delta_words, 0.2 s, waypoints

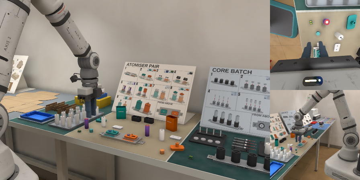R -183 318 974, 1 100 0, 42 0 91, 23. Base. Camera 1208, 0 21 98, 100 0 0

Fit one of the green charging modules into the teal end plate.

R left 44 down 4 away 10 ccw 2 tipleft 1
